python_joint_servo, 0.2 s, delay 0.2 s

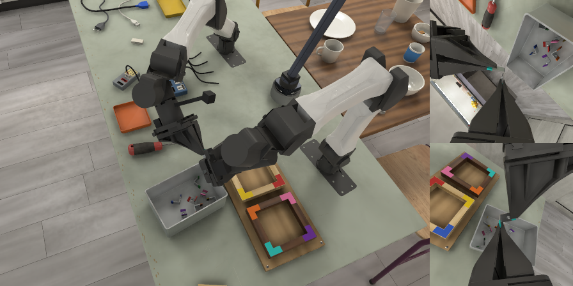R joints 37 46 51 44 50 103, 438 162 985, 0 80 -60, 78 37 50, 1. L joints 1 1 101 37 61 24, 447 195 991, 57 -49 -65, 0 80 -60, 1. Camera 666 521 1663, -33 -45 -83, -86 51 7
right.servo_j([0.644, 0.804, 0.894, 0.766, 0.872, 1.795])
right.gripper.move(0.001)
left.servo_j([0.017, 0.015, 1.759, 0.642, 1.065, 0.421])
left.gripper.move(0.001)

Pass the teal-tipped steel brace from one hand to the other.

right.servo_j([0.643, 0.804, 0.894, 0.759, 0.870, 1.795])
right.gripper.move(0.012)
left.gripper.move(0.000)
